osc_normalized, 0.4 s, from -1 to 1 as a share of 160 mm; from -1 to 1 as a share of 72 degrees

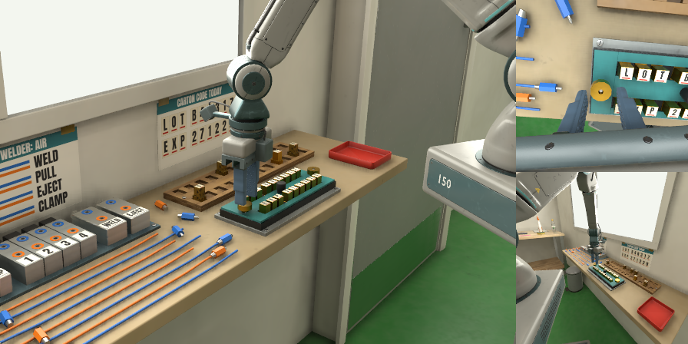R 455 -279 824, 0 0 -100, -78 -62 0, 35. Base. Camera 930 763 1329, -40 -84 -37, -91 42 3

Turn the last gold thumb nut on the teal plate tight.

[0.006, 0.001, -0.101, 0.000, 0.000, 0.000, 1.00, 0.000, 0.000, 0.000]
